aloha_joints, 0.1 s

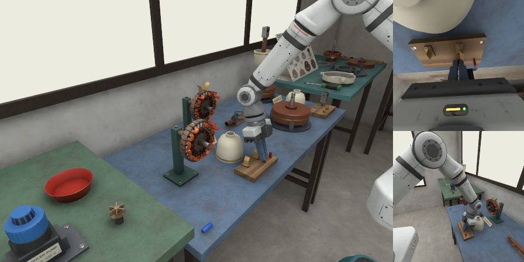R joints -25 46 101 5 52 8, 486 213 774, -33 -7 -94, 22 -98 0, 3. Torso joints 453. Base. Camera 9 817 1267, 73 -50 -47, -57 -82 -2
[-0.430, 0.806, 1.756, 0.089, 0.916, 0.145, 0.03, 0.453, 0.000, 0.000, 0.000]

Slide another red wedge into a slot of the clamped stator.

[-0.430, 0.798, 1.757, 0.088, 0.923, 0.145, 0.00, 0.453, 0.000, 0.000, 0.000]
